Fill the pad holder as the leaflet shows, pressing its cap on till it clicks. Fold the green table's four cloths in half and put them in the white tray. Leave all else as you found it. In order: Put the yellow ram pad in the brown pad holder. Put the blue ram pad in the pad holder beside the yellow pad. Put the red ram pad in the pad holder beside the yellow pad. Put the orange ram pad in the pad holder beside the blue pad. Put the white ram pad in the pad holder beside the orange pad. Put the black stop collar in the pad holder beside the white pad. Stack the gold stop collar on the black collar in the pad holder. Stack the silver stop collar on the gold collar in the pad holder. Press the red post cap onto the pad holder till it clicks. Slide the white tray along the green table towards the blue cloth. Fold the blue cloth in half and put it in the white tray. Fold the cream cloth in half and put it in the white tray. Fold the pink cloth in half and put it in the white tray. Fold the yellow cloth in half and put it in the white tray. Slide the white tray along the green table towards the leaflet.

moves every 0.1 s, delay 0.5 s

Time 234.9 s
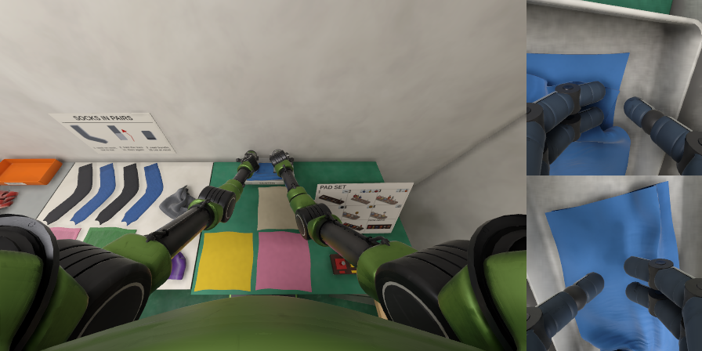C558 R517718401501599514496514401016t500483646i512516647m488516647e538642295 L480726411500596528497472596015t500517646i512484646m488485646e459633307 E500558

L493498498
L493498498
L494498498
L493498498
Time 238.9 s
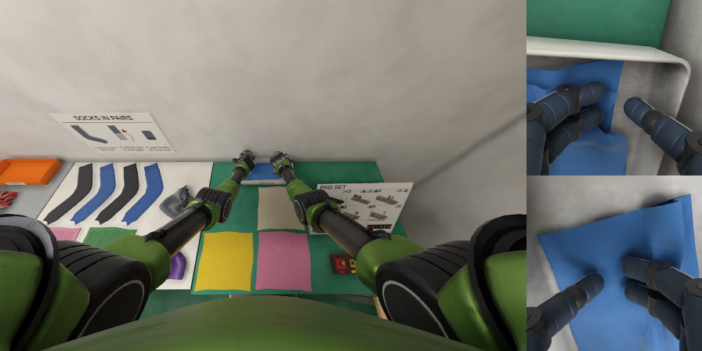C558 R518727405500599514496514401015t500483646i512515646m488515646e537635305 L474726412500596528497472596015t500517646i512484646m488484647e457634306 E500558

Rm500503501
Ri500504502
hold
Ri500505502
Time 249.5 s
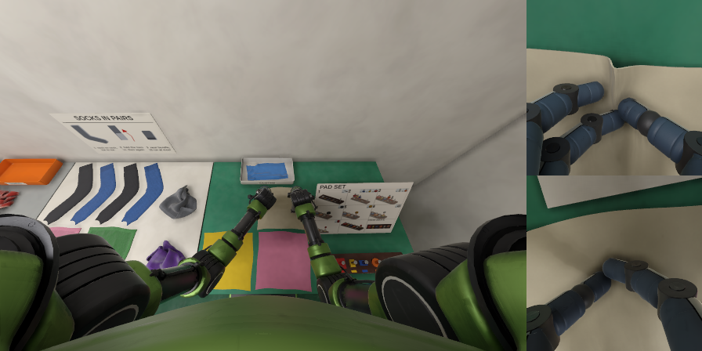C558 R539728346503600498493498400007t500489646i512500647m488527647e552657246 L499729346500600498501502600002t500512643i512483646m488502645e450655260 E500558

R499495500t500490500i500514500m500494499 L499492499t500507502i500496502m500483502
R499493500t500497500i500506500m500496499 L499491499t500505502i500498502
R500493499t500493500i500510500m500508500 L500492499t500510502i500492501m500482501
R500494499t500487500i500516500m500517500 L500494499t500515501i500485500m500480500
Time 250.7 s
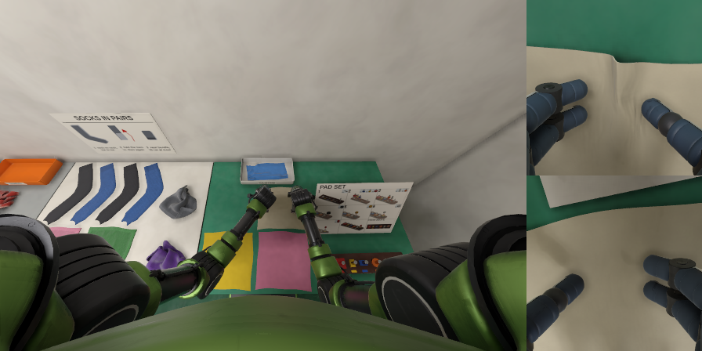C558 R539726345503600498492499400051t500465646i512533647m488533647e552657245 L498725346500600498501502600046t500532646i512469647m488470647e449656259 E500558

hold
R500502500 L499503497501500500500
R501505501 L499506496
R501506501 L499507496
R500506500 L500506498
R500506500 L500506499
R500506499 L500505499
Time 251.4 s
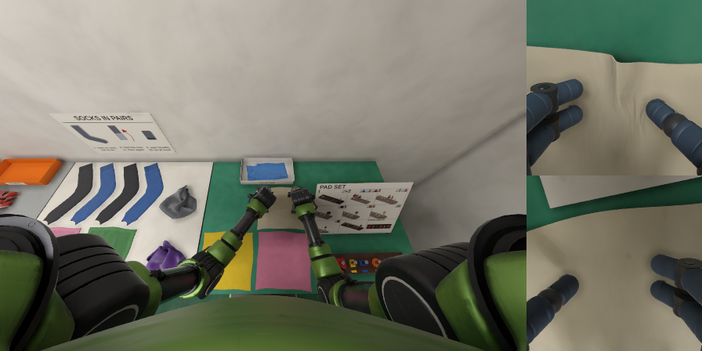C558 R539726345503600498492499400057t500462646i512537647m488537646e552657245 L498725346500600498501502600050t500534645i512467647m488467647e449656259 E500558

L500504499
hold
Rt500499500
Rt500499500 Lt500499500
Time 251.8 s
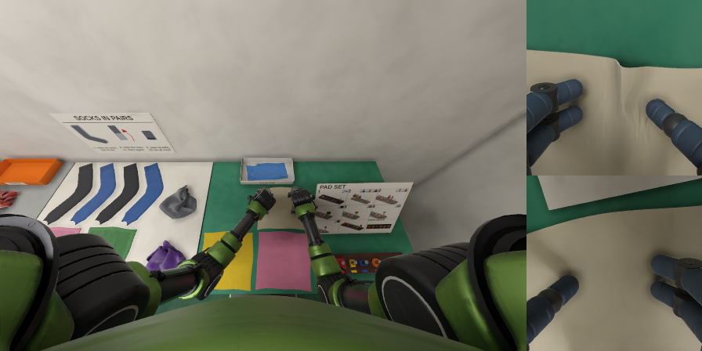C558 R540728346503600498492498400057t500462646i512537647m488537646e552657245 L498728345500600499501501600050t500534645i512467647m488467647e449656259 E500558

hold
Rt500504501i500496500m500496501 Lt500496500i500504500m500504500
Rt500505500i500495500 Lt500495500i500505500m500505500
Ri500495500m500495500
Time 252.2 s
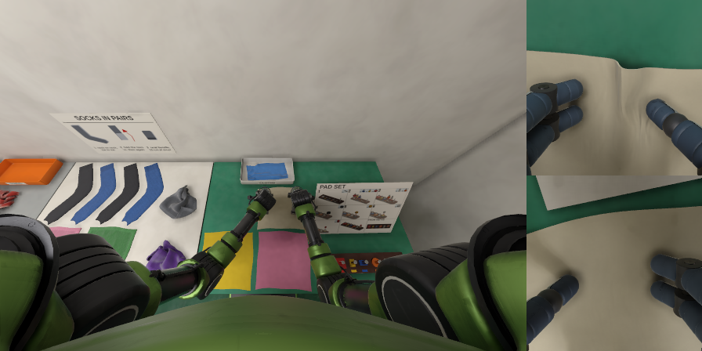C558 R540729346503600499492499400057t500462645i512537647m488537646e552657246 L498729346500600499501501600050t500535645i512467646m488467647e449656260 E500558

Rt500505500i500495500 Lt500501500m500505500
Rt500505500i500495500m500495500 Lt500501500i500505500m500505500
Ri500495500m500499500 Lm500505500
Rt500505500i500495500 Li500501500m500505500
Rt500505500i500495500 Li500499500m500505500
Rt500505500i500495500m500499500
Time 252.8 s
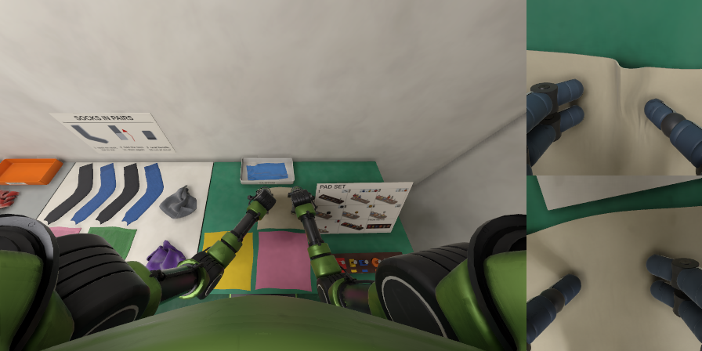C558 R540729346503600499492499400054t500464646i512533647m488537647e552657246 L498729346500600499501501600048t500533645i512467647m488468647e450656260 E500558

Rt500506500i500495500m500499500 Lt500494499i500505499m500505499
Ri500495500m500499500 Lt500482496i500514497m500514497
Ri500495500m500499500 Lt500472491i500522494m500523493
Rt500506499i500495500m500499500 Lt500473490i500522494m500527492
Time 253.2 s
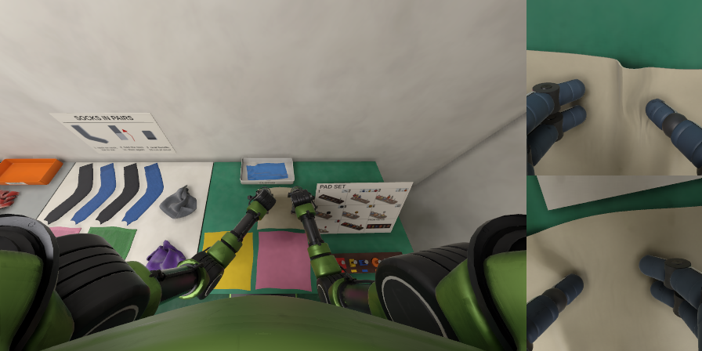C558 R540729347503600499492499400048t500466646i512527647m488537647e552657246 L498729345500600499501501600048t500534645i512469647m488470647e449656260 E500558

Ri500495500m500499500 Lt500481492i500518495m500522493
Rt500506499i500495500m500499500 Lt500489496i500513496m500514496
Ri500494500m500499500 Lt500490497i500512497m500512497
Rt500505500i500494500 Lt500488496i500512496m500512496
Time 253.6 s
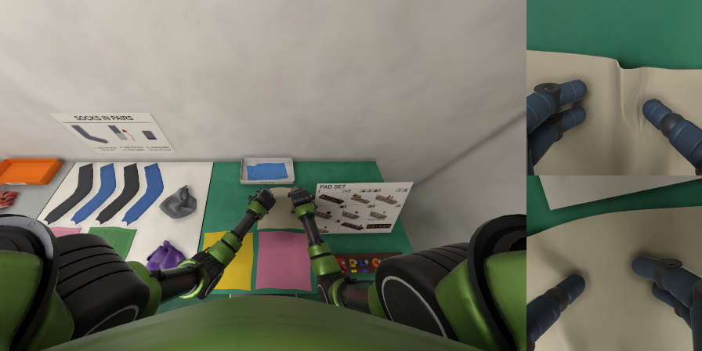C558 R540728347503600499492499400045t500468646i512522647m488538647e552657246 L498729345500600498501502600044t500532645i512470646m488470647e449656260 E500558

Rt500505500i500494499m500501500 Lt500487495i500513495m500513495
Rt500505500i500499499 Lt500486493i500514494m500515494
Rt500505500 Lt500486493
Rt500505500i500501500 Lt500485493i500515494
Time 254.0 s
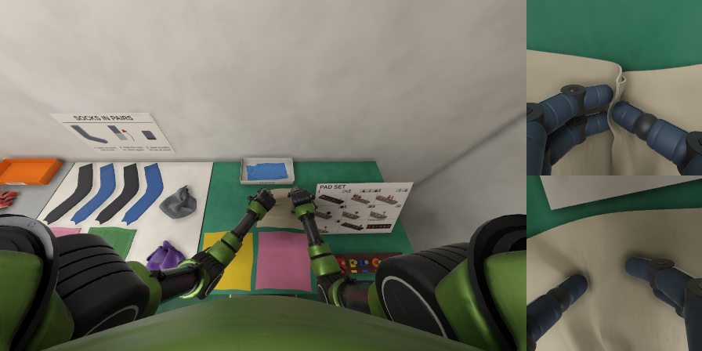C558 R540728346503600499492499400040t500470646i512517647m488538646e552657246 L498729345500600499501501600000t500507638i512491642m488492641e449656259 E500558

Rt500505500 Lm500515493
Rt500506499 Lm500516493
Lt500484492i500516493
Rt500506499 Lm500517492
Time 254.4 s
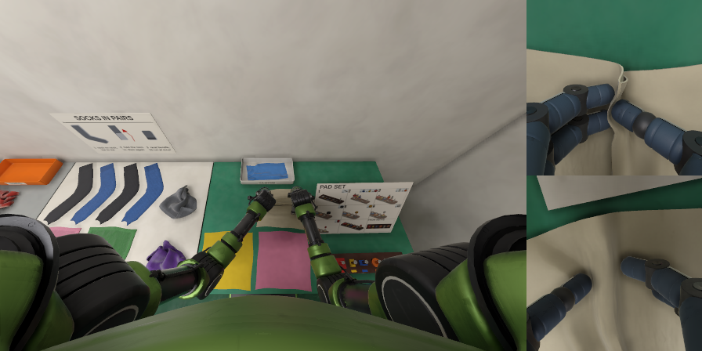C558 R540728346503600499492499400035t500474646i512513647m488538646e552657246 L498729345500600499501501600000t500507639i512492643m488493643e449656259 E500558

hold
Rt500505500 Lt500483491
Rt500505500 Li500516492m500517492
Rt500506500
Rt500506499
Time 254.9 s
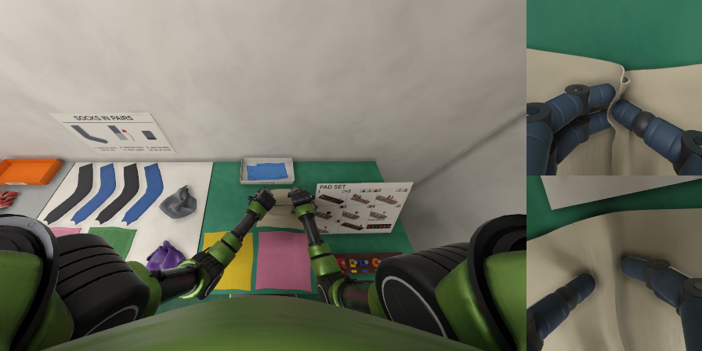C558 R540728347503600499492500400033t500476646i512514647m488539646e552657246 L498729345500600499501501600000t500507640i512492644m488493644e449656259 E500558

Rt500507499
Rt500507499
Rt500507499
Rt500507499
Rt500507499
Rt500507499
Rt500507499
Rt500507499
Rt500507499
Rt500507499
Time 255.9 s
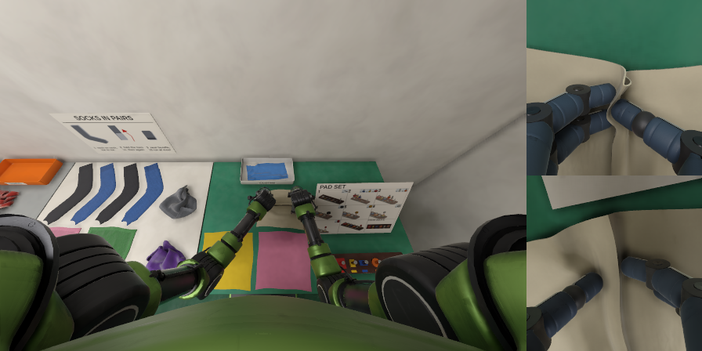C558 R540728347503600500492500400026t500483646i512514647m488539646e552657246 L498729345500600499501501600000t500506640i512493644m488493644e449656259 E500558

Rt500508499
Rt500508499
Rt500508499
Rt500509499
Rt500509498
Rt500510498
Rt500514493i500491497m500491499
Rt500522487i500483493m500482498
Rt500528481i500476489m500475495
Rt500522485
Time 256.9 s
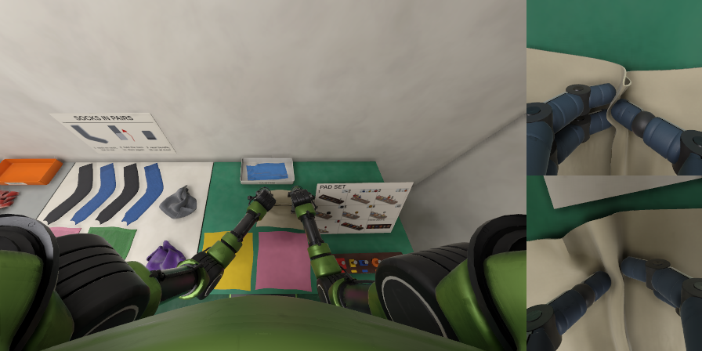C558 R540728347503600500492500400020t500489647i512514647m488539646e552657246 L498729345500600499501501600000t500506640i512493644m488493644e449656259 E500558

Rt500521486i500477490
Rt500521486i500476490m500492498
hold
hold
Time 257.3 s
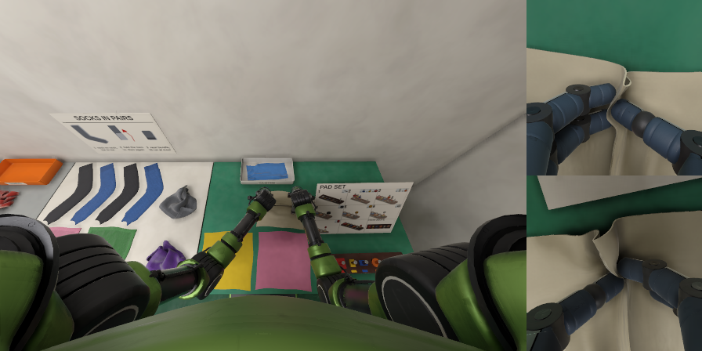C558 R540729346503600499492499400005t500500643i512511646m488534645e552657246 L498729345500600499501501600000t500506640i512493644m488494644e449656259 E500558

Rt500522485i500475489m500491497
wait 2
R497499499500499501500t500520487i500476490m500492498 L496498499t500484492i500515493m500516492
R493496499t500519488m500493498 L492495500t500485493m500515493
R487490498501499502500i500477491 L487489500t500486493i500514494
R483483498502500502500t500518488 L482483501501500501500
R480476498502500502500 L480477501
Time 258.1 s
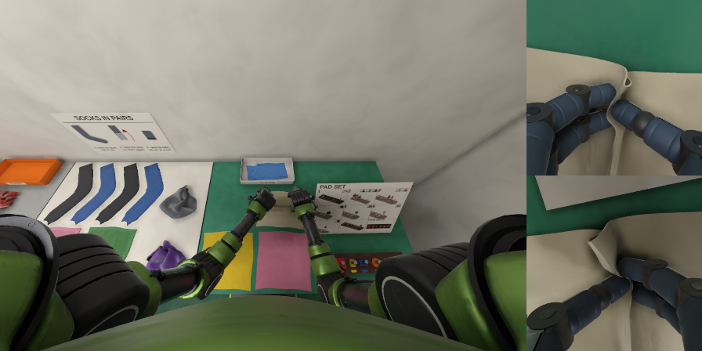C558 R540729346503600498492498400000t500504642i512512646m488520644e552657246 L498729345500600499501501600000t500506640i512493644m488494644e449656259 E500558

R480472499501500502500t500518488 L479473501t500487494
R482469500501499501500t500517489 L481469502501500500500i500513494m500514494
R484467501501499501500m500494498 L483467502
R485466502 L485466503501500500500
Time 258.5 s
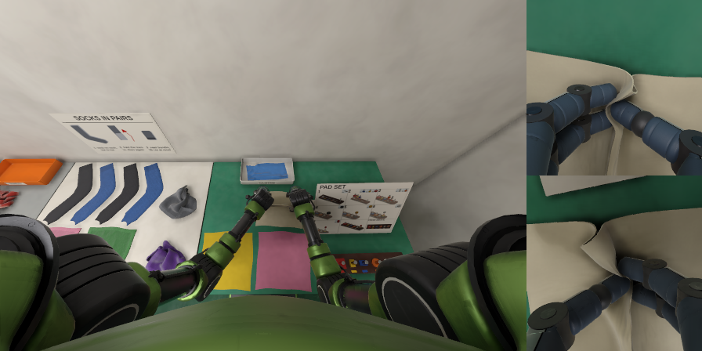C558 R536727346502600499493499400000t500503643i512512647m488520644e552657245 L495727345500600499501501600000t500506641i512493644m488494644e448656258 E500558

R486466504 L486466503
R488466507501499500500 L487467506502499501500t500486493
R490467511 L489467510
R493468515502499500500 L492468515502499500500
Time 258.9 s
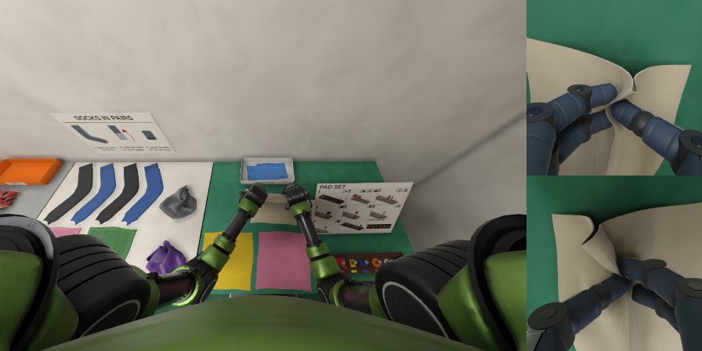C558 R530717346500600501493501400000t500503643i512511647m488520644e552657245 L488717346500600500501500600000t500506641i512493645m488494645e445656254 E500558

R495470519503499500500 L495470519503500500500
R497471522503499500500 L497471522503500500500
R498473524503499500500 L498473524503499500500
R499474525503499500500 L498474526503499500500
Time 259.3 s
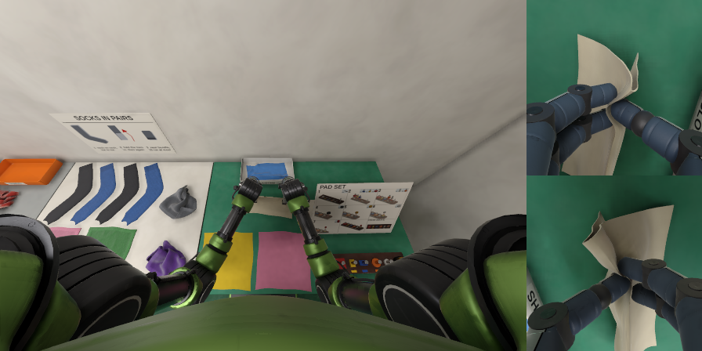C558 R525705348500600502494502400000t500503643i512511647m488520644e551657247 L484705348500600502500498600000t500506641i512493645m488494645e444657253 E500558

R499477527503499500500 L498477527504499500500
R499482530504500500500 L498482529504499500500
R499487532504500500500 L499487532504499500500
R500493534505500500500 L499493534504500500500
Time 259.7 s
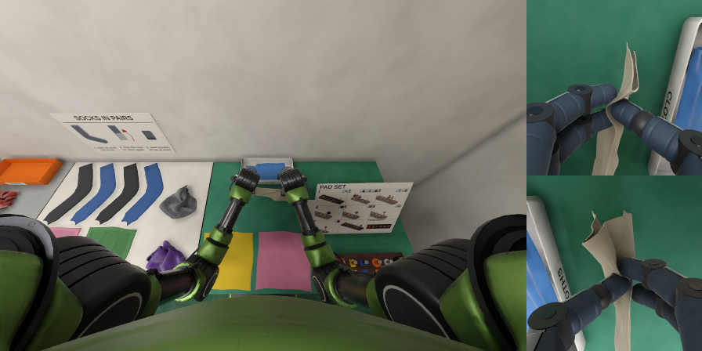C558 R523694355500600505495505400000t500503643i512511647m488520644e549657253 L482694355500600505500495600000t500506641i512493645m488494645e446656257 E500558

R500496535505500500500 L500496535505500500500
R500499535505500500500 L500498535505499500500
R500499535505500500500 L500499535505499500500
R500499535505500500500 L499499535505499500500
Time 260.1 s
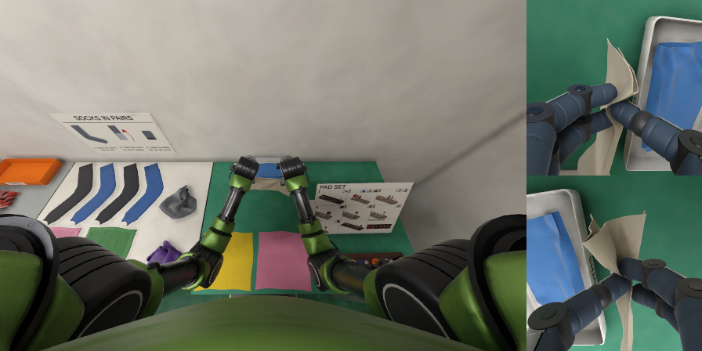C558 R523686366500600509496509400000t500503643i512511647m488520644e547655262 L481686366500600509498491600000t500506641i512494645m488494645e449655265 E500558

R500499535505500500500 L499499535505500500500
R500499535505500500500 L499499535506500500500
R500500535505500500500 L500500535506500500500
R500501535505500500500 L500501535505499500500
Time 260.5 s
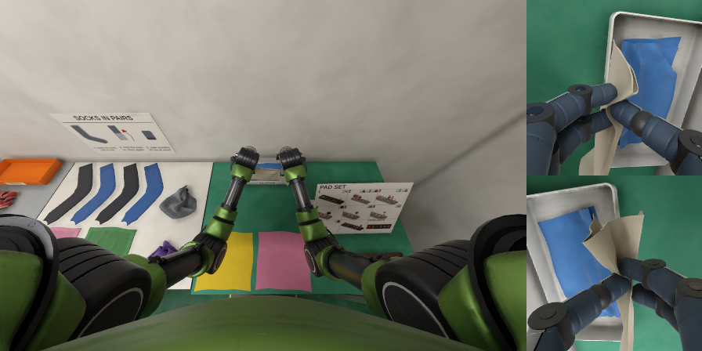C558 R523685379500599514496514401000t500503643i512511647m488520644e545653271 L481685379500599514498486599000t500506641i512494645m488494645e451652274 E500558

R500502534506500500500 L500502535505499500500
R501504534506500500500 L500503535505500500500
R501506534505500500500 L499505534505500500500
R500508534505500500500 L499508533505500500500
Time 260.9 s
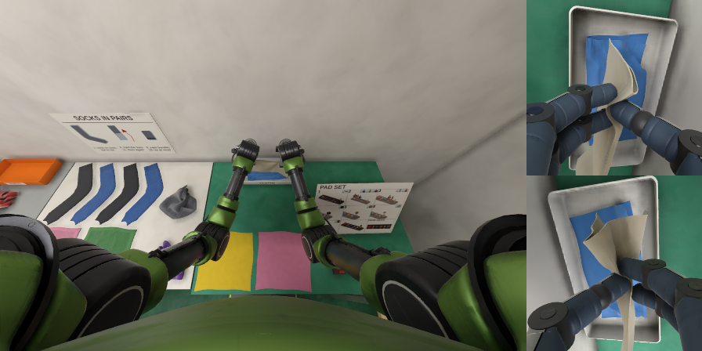C558 R523685392500598520496520402000t500503643i512511647m488520644e543650280 L481685392500598520498480598000t500506641i512494645m488494645e454649282 E500558

R500511531505500500500 L499512531505500500500
R500517524 L500517524504500500500
R500520516 L500520516
R500519508 L499518508m500515493
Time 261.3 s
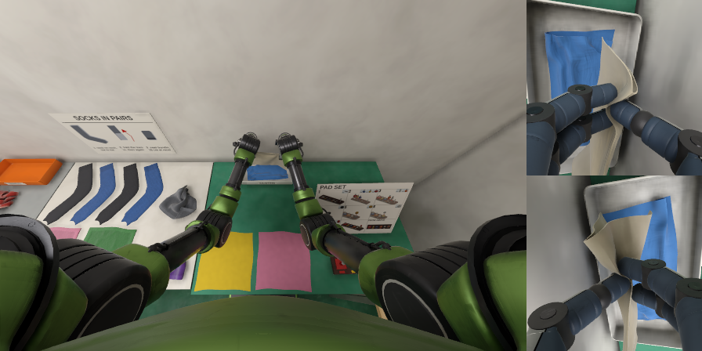C558 R523686405500597526496526403000t500503643i512511647m488520644e542646288 L482686405499597526497474597000t500506641i512494645m488494645e456645291 E500558

R500517504 L499518507t500487493i500514494
R500517503 L499518507
R500518502 L499520506m500516492
R500518499 L499520503t500487492i500516493m500517492
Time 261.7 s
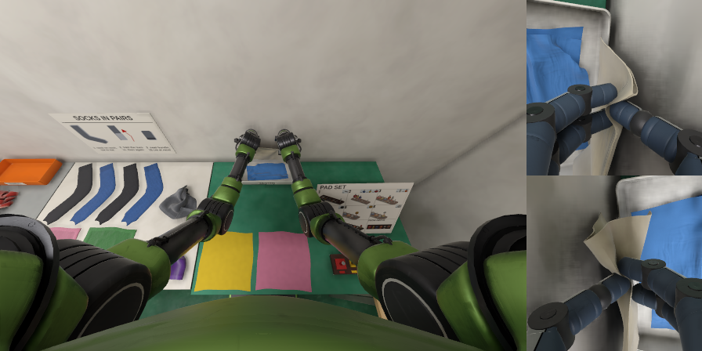C558 R523691416500595530496530405000t500503643i512511647m488520644e540641297 L482691416499595530497470595000t500505641i512493645m488494645e457639299 E500558

R500517496 L499519500
R500514491 L499517495495500500500
R500511485499500500500 L499513488494500500500t500486492
R500509480498500500500 L499512482494500500500
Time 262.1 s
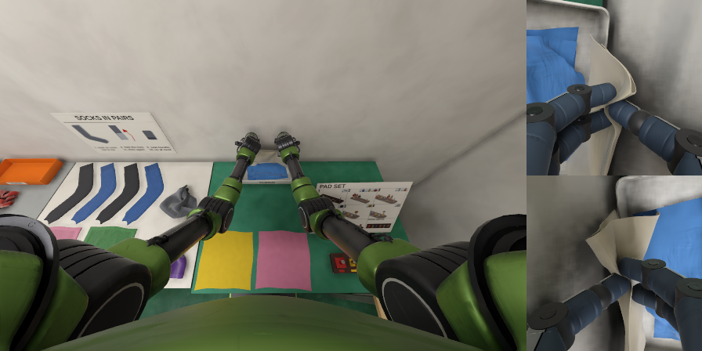C558 R523697419500595530496530405000t500503643i512511647m488520644e540639302 L482696418499594534497466594000t500504642i512493645m488493646e457639302 E500558

R500509477497500500500 L500510477495500500500
R500509476497500500500 L500510476
R500512477497500500500 L500512476497500500500
R500515479496500500500 L500515479496500500500
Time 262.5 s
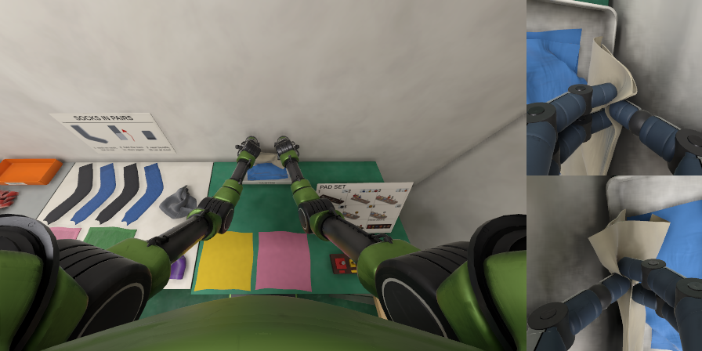C558 R523703417500595530496530405000t500503643i512511647m488520644e540640300 L481702417499594533497467594000t500505642i512493645m488494646e457639300 E500558

R500518481495499500500 L499518481495500500500
R500519482495499500500 L499520482494500500500
R500520483495500500500 L499520482494500500500
R500519484496500500500 L500519484495500500500
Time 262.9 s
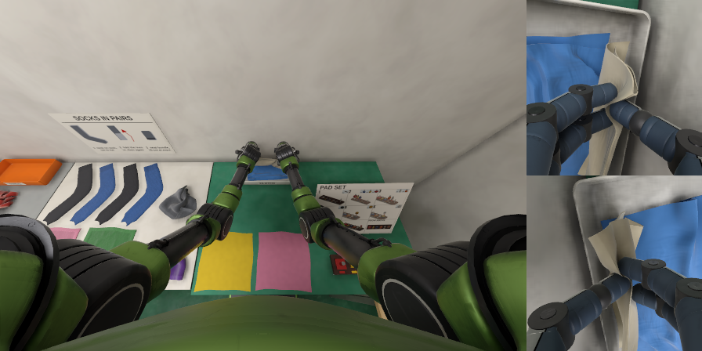C558 R522707408500596527496527404000t500503643i512511647m488520644e541644293 L481707408499596528497472596000t500505642i512494645m488494646e457642295 E500558

R501519485496500500500 L500519485496500500500
R501518487497500500500 L500518488497500500500
R500516490497500500500 L499516490497500500500
R500514492497500500500 L499513492
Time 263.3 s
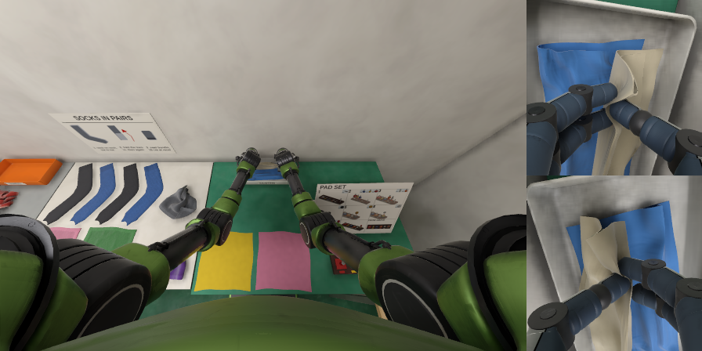C558 R522714401500598521497521402000t500503643i512511647m488520644e541646289 L481714402499598521497479598000t500505642i512494645m488494646e456644292 E500558

R500510494 L499510494498500499500
R500506495498500500500 L499506495
L499502497499500500500
hold
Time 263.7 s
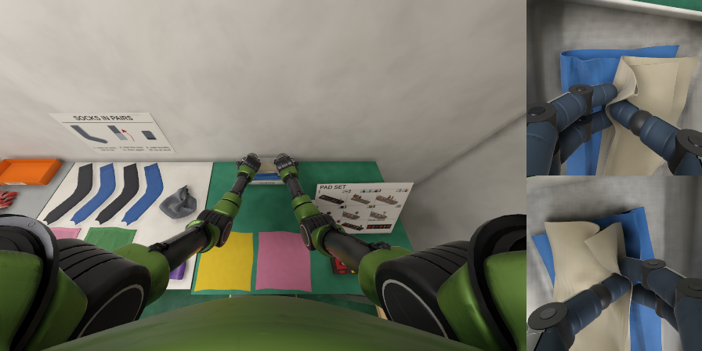C558 R523720397500599517496517402000t500503643i512511647m488520644e541646288 L481720397499599517497483599000t500505642i512494645m488494646e456644291 E500558

hold
hold
Rt500514491i500481492m500494499 Lt500488494i500513494m500514493
Rt500500497i500491495m500496500 Lt500498498i500503497m500504497
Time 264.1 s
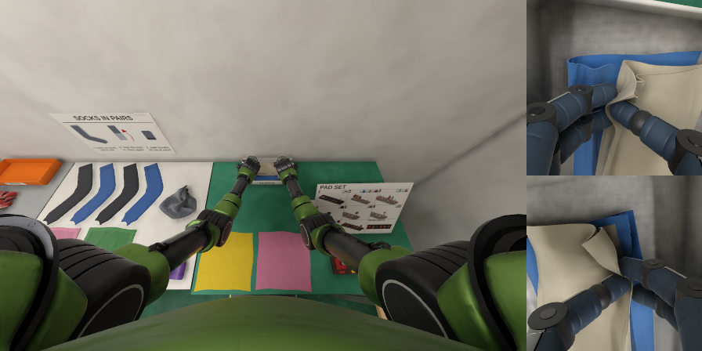C558 R522725394500599514496514401000t500503643i512511647m488520644e541646288 L481724395500599514497486599000t500505642i512494645m488494646e456644291 E500558

Rt500483502i500503499m500498502 Lt500510502i500492500m500492500
Rt500478503i500508500m500499502 Lt500514504i500488502m500488501
Rt500478504i500509501 Lt500515504i500487502m500487501
Rt500489502 Lt500507502i500493501m500493501
Rt500497500i500502500 Li500498500
hold
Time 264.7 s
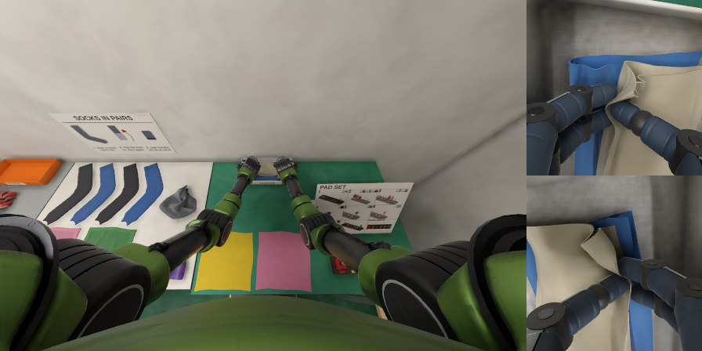C558 R522725394500599513496513401000t500501642i512510646m488519645e541646289 L481724395499599514497486599000t500506642i512493645m488493646e456644291 E500558

hold
hold
hold
R500495499 L501496499
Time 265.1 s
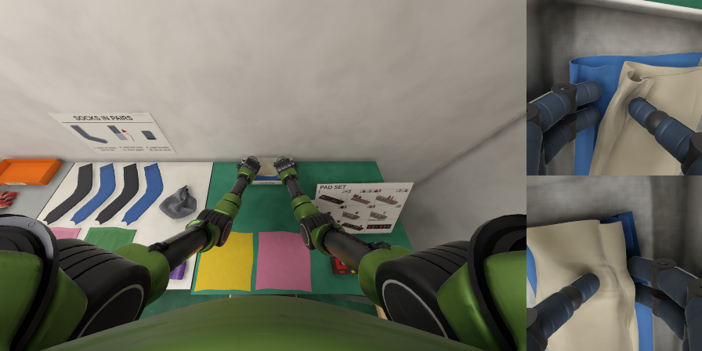C558 R523725394500599513496513401022t500479646i512519647m488518646e541646289 L481724395499599514497486599022t500520646i512481647m488481646e456644291 E500558

R501492499501501500500 L502492499500500499500
R501489498500501500500 L502489498499500499500
R501488496499500500500 L500488496498500499500
R500486494498500500500 L500488494498500500500
R500486492497500500500 L499487492497499500500
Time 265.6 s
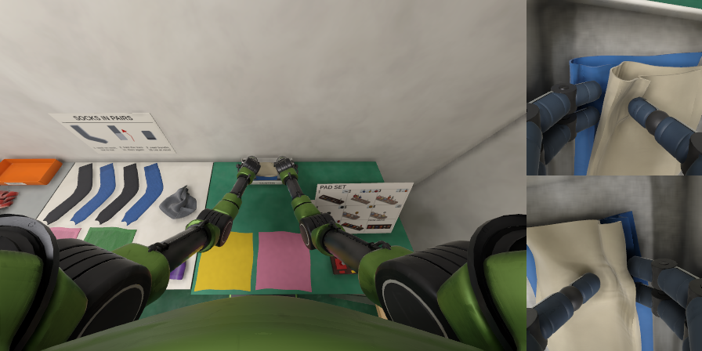C558 R522725394500599513496513401021t500480646i512518647m488518646e541646289 L481724395499599514497486599022t500520646i512481647m488481647e456644291 E500558

R500484490497500500500 L500484490497500500500
R500483488497500500500 L500482488497500500500
R500481486 L500480486
R500479486 L500480485
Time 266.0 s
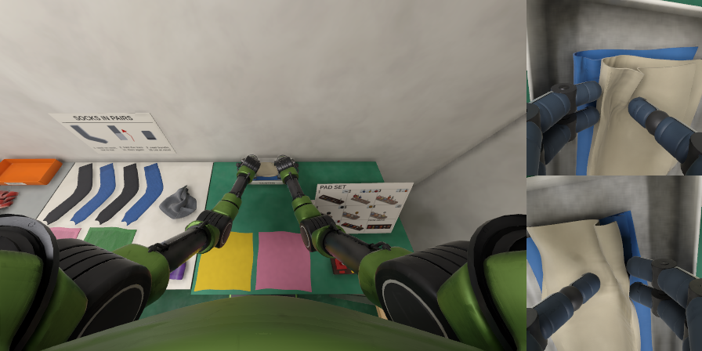C558 R523721394500599513496513401021t500480646i512518647m488518646e542647287 L482721394501599512497488599022t500520646i512481647m488481647e456645290 E500558

R499479486 L500479487
R499481488 L500481488
R500487492 L500487492
hold
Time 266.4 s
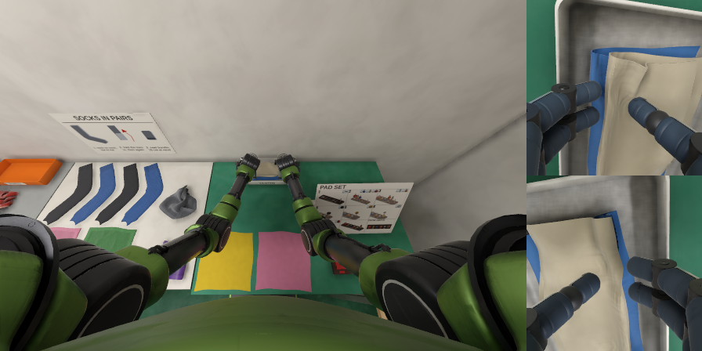C558 R523716391500599510496510401021t500480646i512518647m488518646e542648284 L482716391500600509497491600022t500520646i512481647m488481647e455646287 E500558

R500498499 L500498498
hold
hold
R500499493t500498500i500502500m500502500 L500499494t500502500i500498500m500498500
